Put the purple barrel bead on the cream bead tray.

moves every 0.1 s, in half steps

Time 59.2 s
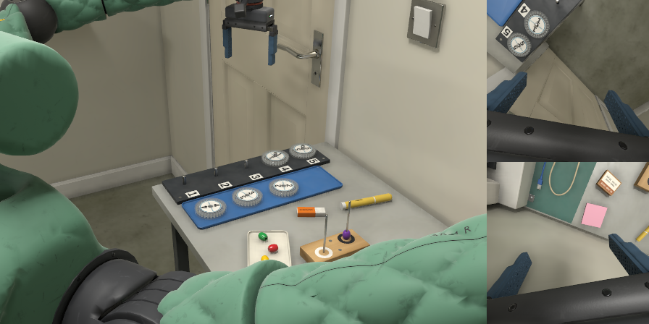C530 R615603447500600500412500547110e587551322 L502614582500600500412500547110e382576544

R496496498 L496498498
L501498492
L506502482498500501500
L517506464497502502500
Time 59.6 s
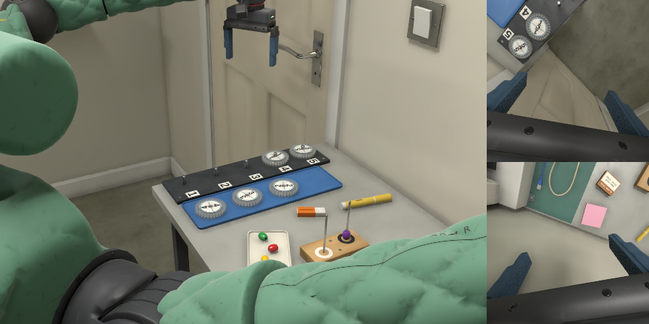C530 R615603447500600500412500547110e587551322 L503614580499600499412500547110e382576544

L528512442494502502491
L539516421491504505500e550508496
L546520410489504506492
L550520402489504506500
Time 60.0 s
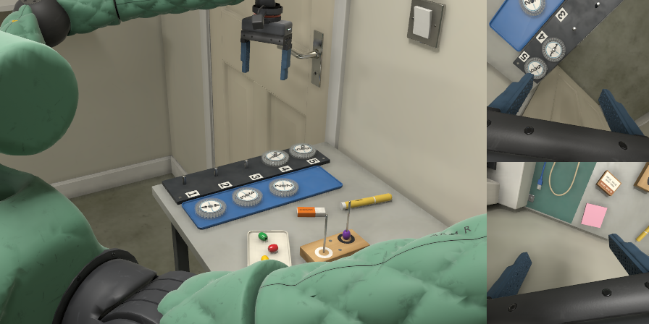C530 R615603447500600500412500547110e587551322 L511618567496600494413499549093e389577543

L549524401489504506491
R497496500 L549522401489504506500e567516491
L549522403489504506491e571512487
L552520401489504506500e574514485
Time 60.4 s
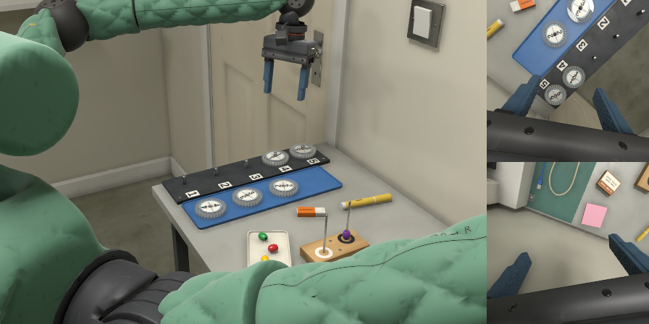C530 R615603447500600500412500547110e587551323 L523624544491599486415499552075e399579542

L551522399489504506492e577520485
L549520403489504506500e576520484
L549520403489504506491
L549520403489502506500
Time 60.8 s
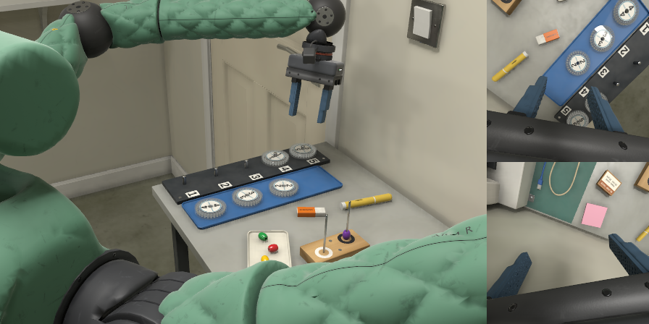C530 R615603447500600500412500547110e587551323 L532628526486597480416499554058e413581538

L549522403489502506491
L550522402489504506500e582524471
L549520403489504506496e582522469
L549520403489504506500e582528466
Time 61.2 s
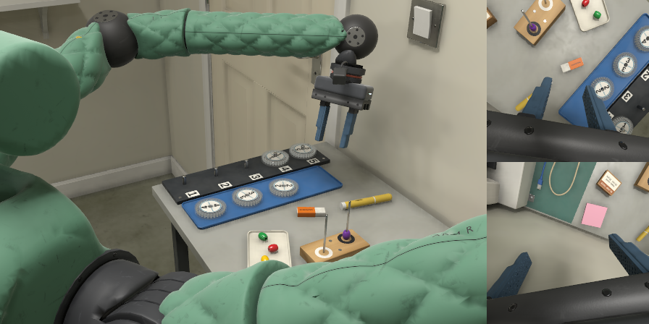C530 R615603447500600500412500547110e587551323 L544634503480594473418499557045e427584533

L549522403489504506500e583532463
L547520407491504505500e582532461
L543516418491502505500e573530463
L530510438492502503500e559526469
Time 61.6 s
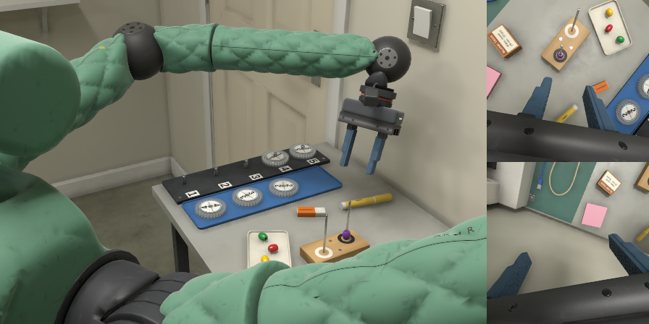C530 R615603447500600500412500547110e587551323 L554638485476591467419499559045e441589527

L518508458e543522477
L509502475497500500500e530516484
hold
hold
hold
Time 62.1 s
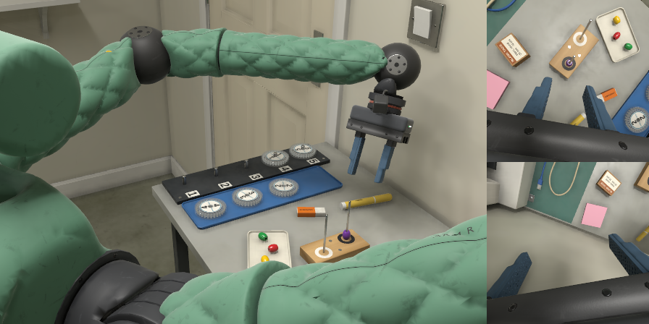C530 R615603447500600500412500547110e587551323 L556639481475591466419500559045e445590524

hold
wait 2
L494494499
hold
hold
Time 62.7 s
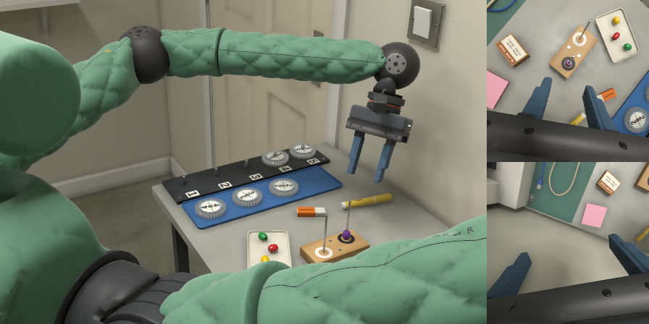C530 R615603447500600500412500547110e587551323 L556639481475591466419500559045e445590525

hold
L493508495
L487520490498500501500
L480546480497500502500
L473566473497500502491
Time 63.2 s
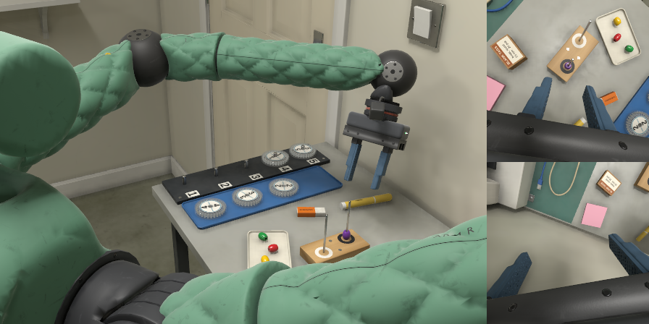C530 R615603447500600500412500547110e587551323 L555642480475590465419500559045e444593526

L470582465497500502500e500552510
L470584462498502501486e499550508
L475572469e504544505
L480554475e502538503
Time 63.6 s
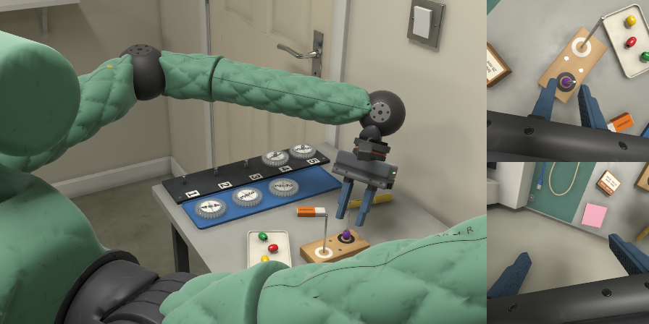C530 R615603447500600500412500547110e587551323 L549661472473589464420500559031e442602529

L486532486e509524498
L491520492
L495506497
L496500498499500498497
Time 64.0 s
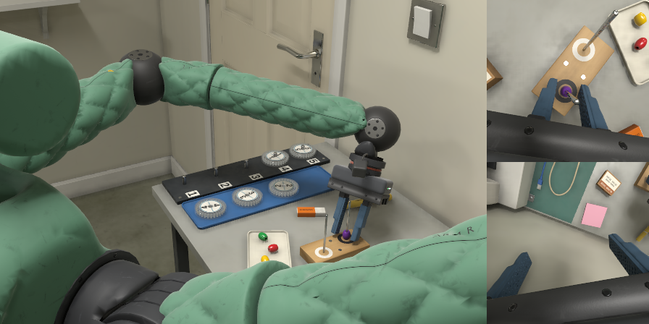C530 R615603447500600500412500547110e587551323 L547666471473589464420500559031e442604529

L499496498500500500497
hold
L498496497500500500479
hold
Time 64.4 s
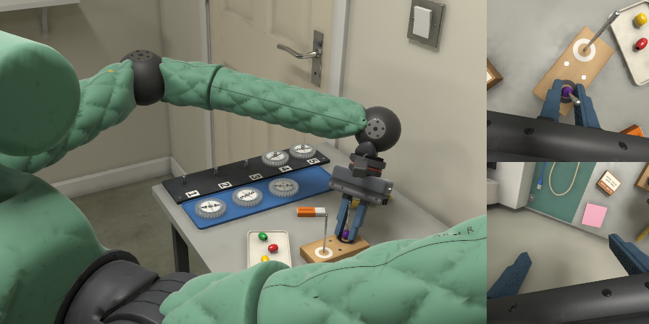C530 R615603447500600500412500547110e587551323 L547666470473589464420500559016e442604529

L496496501
hold
hold
L497488500
L499478498
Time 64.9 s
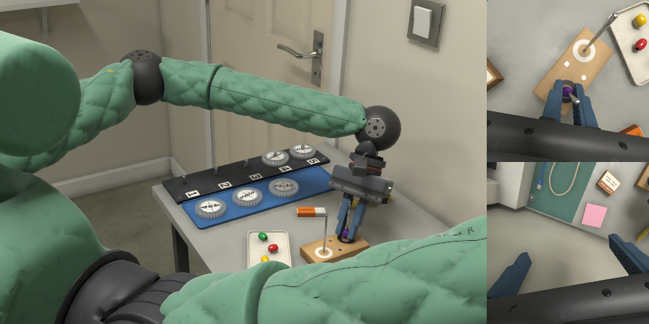C530 R615603447500600500412500547110e587551323 L547665470473589464420500559015e442604529

L499464498
L499450498
L497430500e510472490
L497416500e507466489
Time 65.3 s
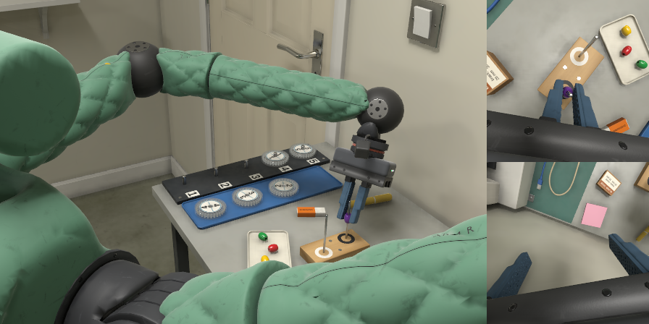C530 R615603447500600500412500547110e587551323 L547654470473589464420500559015e441599529

L497408500e506460488
L496412498e506464488
L485420497498506501500e503470490
L469440496498512501500
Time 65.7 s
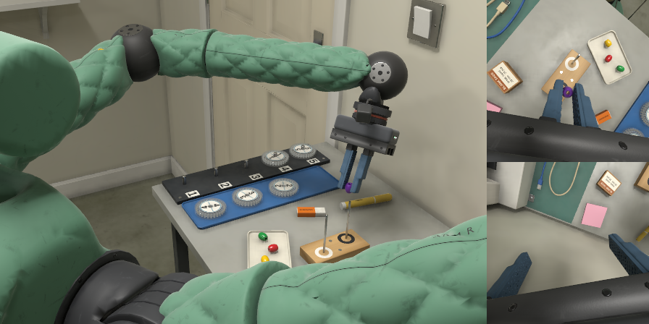C530 R615603447500600500412500547110e587551323 L547639470473589464420500560015e440590528

L441460493500518500500
L416480490500520500500
L392494488500524500500e443500532
L382502486500526500500
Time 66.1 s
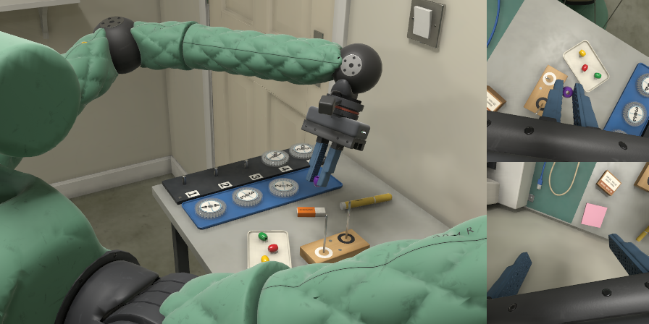C530 R615603447500600500412500547110e587551323 L528634468468589469431501573015e430587533

L385520486500528500500
L393546487500528503500
L417574491500528503500
L439590494498526501500e490556516
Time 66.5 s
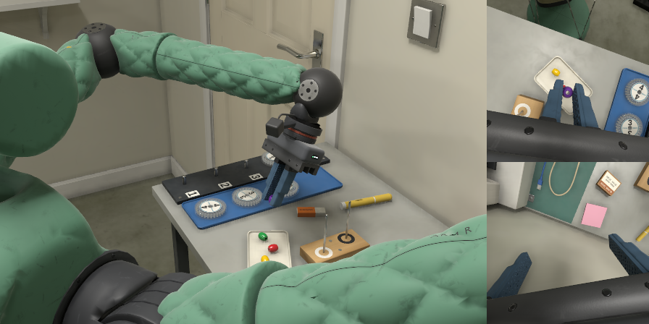C530 R615603447500600500412500547110e587551323 L509645466462589476447500585015e419592539

L461592495498524501500e500552510
L478584497500522500500
L489562499502516499500
L494538499502510499500
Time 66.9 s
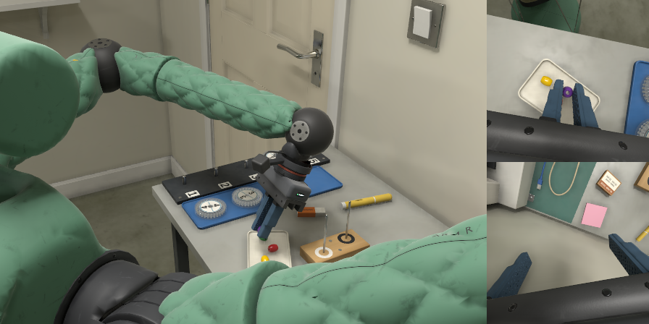C530 R615603447500600500412500547110e587551323 L505661466459589481459500591015e419601541

L496516501
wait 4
L499496498
hold
L499498498
L499498498
hold
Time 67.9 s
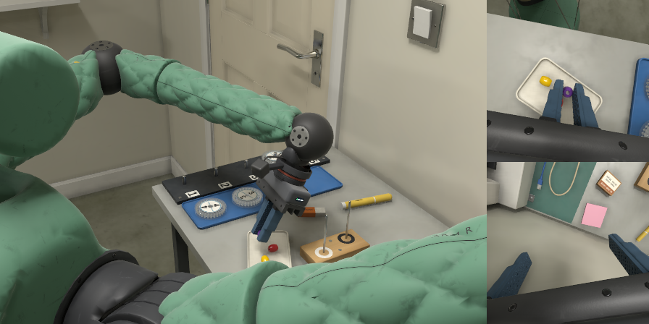C530 R615603447500600500412500547110e587551323 L505663466458589482460500592015e420603541

hold
L494506499
L493516501
L494528499
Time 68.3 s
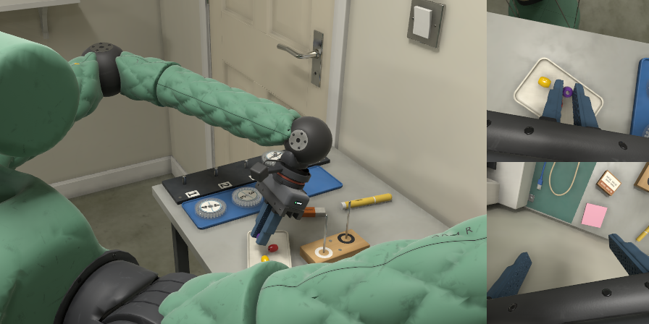C530 R615603447500600500412500547110e587551323 L505665466458589482460500592015e420604541

L497532500
L497528500
L496518498500500500510
L498506497500500500505
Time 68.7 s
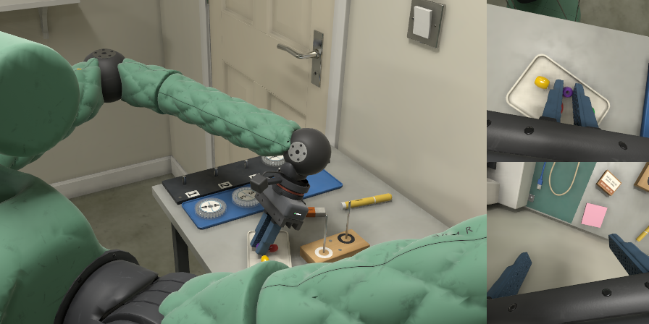C530 R615603447500600500412500547110e587551323 L504671466458589482460500592015e420607541

L499500498
hold
hold
hold
L497488500
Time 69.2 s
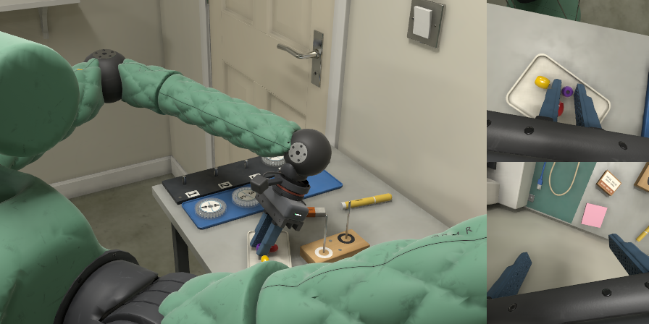C530 R615603447500600500412500547110e587551323 L505671466458589482460500592020e420608541

L497474500
L499454498
L503434500500500500523e502466496
L515416506
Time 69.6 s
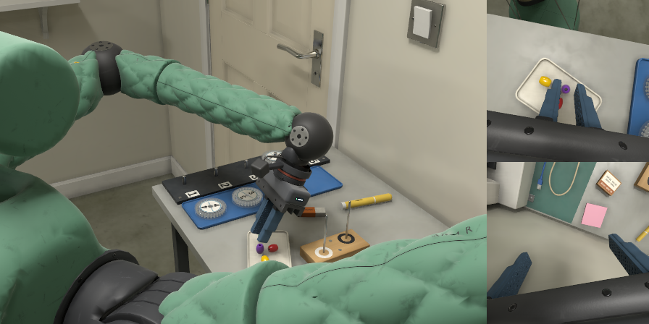C530 R615603447500600500412500547110e587551323 L505660466458589482460500592020e420603541

L528408513500500500540
L539414518500500500538e526438477
L543422519500500500523e528420471
L534442514e524444476
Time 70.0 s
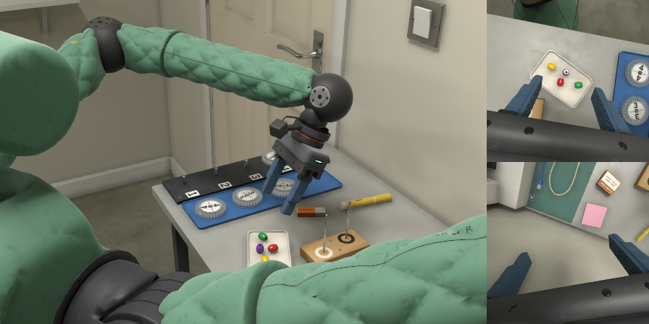C530 R615603447500600500412500547110e587551323 L514644470458589482460500591070e423588537

L520464510e519478485
L507482505
L501492502
hold
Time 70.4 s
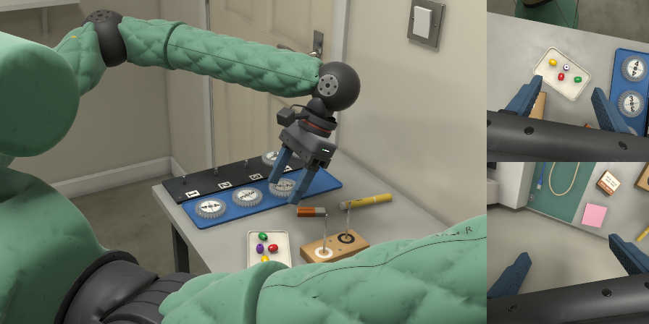C530 R615603447500600500412500547110e587551323 L516641471458589482460500591070e424585535

hold
hold
hold
hold
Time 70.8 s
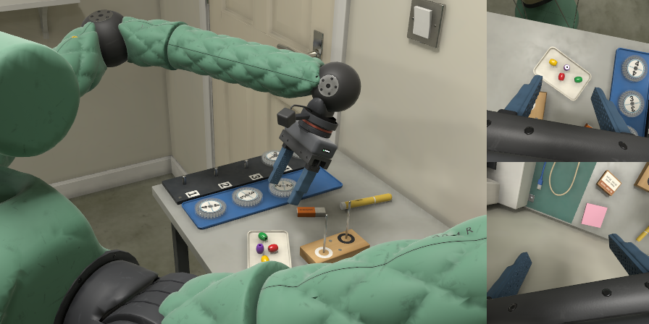C530 R615603447500600500412500547110e587551323 L516641471458589482460500592070e424585535

hold
hold
hold
hold
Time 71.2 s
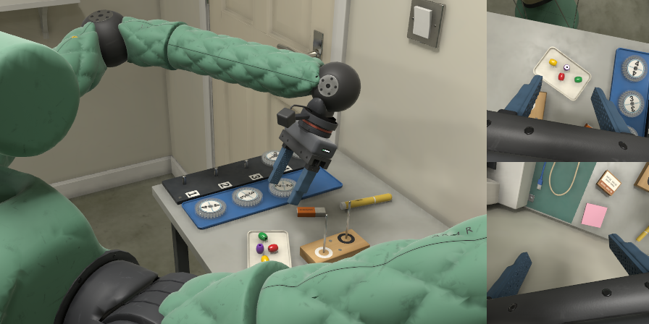C530 R615603447500600500412500547110e587551323 L516641471458589482460500592070e424585535

hold
hold
hold
hold
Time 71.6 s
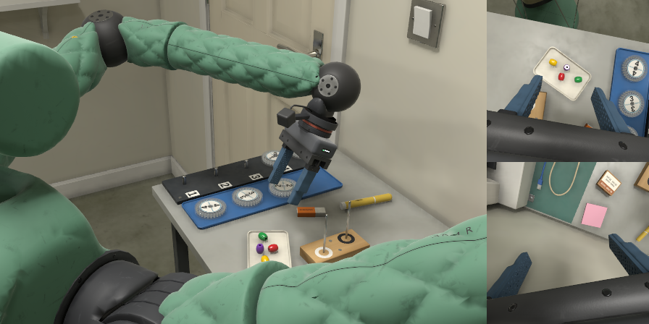C530 R615603447500600500412500547110e587551323 L516641471458589482460500592070e424585535

done
